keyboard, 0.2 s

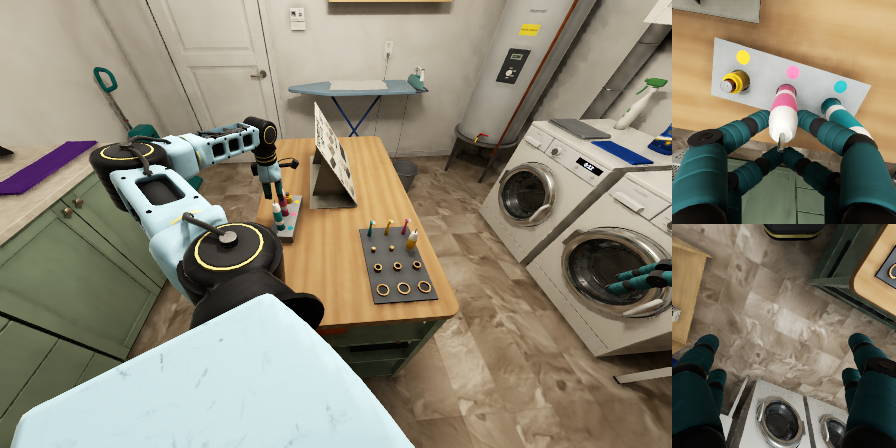R 476 309 121, 0 100 0, -52 0 86, 112, tips 19 -66 131, 19 66 131, -19 66 131, -19 -66 131. L -204 472 597, -2 100 5, 22 5 -97, 18, tips 19 17 130, 19 -18 130, -19 -6 126, -19 4 126. Base. Head 59 45. Camera 595, 0 71 70, 100 0 0

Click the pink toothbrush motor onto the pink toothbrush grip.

L> f9 w1 x15
